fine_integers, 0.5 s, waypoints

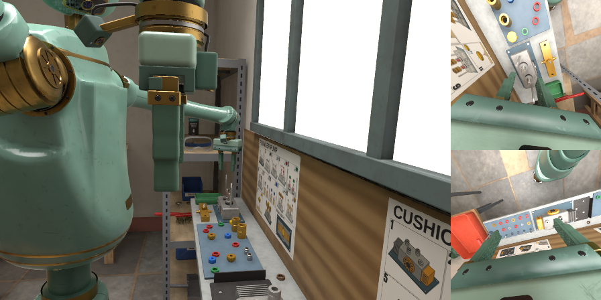R 277 -401 414, 0 0 -100, 0 100 0, 110. L 439 485 212, 0 0 -100, -85 52 0, 43. Base. Camera 299 -715 480, 11 98 -16, 99 -10 3
27663,-40126,41421,-3,-31404,7,11000,43850,48488,21165,-15316,27391,-17,4266,0,0,0

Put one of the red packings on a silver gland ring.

27653,-40158,41419,-1,-31413,0,11000,38932,41195,22137,-15360,27455,-32,4266,-7,-13,-3
